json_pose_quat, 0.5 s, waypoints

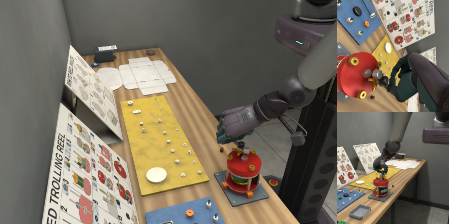R 382 196 135, 6 -50 -87, 99 12 0, 0, tips 18 38 107, 20 51 108, 6 44 74, -10 40 66, -21 39 60. Base. Camera 629 773 614, -11 -84 -53, -99 15 -3
{"arm": {"position": [0.382, 0.196, 0.135], "rotation": [0.192, 0.641, 0.723, -0.172], "gripper": 0.000, "thumb": [0.018, 0.038, 0.107], "index": [0.020, 0.051, 0.108], "middle": [0.006, 0.044, 0.074], "ring": [-0.010, 0.040, 0.066], "little": [-0.021, 0.039, 0.060]}, "base": [0.000, 0.000, 0.000]}

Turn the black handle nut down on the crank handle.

{"arm": {"position": [0.368, 0.214, 0.135], "rotation": [0.192, 0.640, 0.723, -0.173], "thumb": [0.018, 0.042, 0.105], "index": [0.019, 0.049, 0.106], "middle": [0.006, 0.044, 0.072], "ring": [-0.010, 0.040, 0.064], "little": [-0.021, 0.040, 0.058]}}
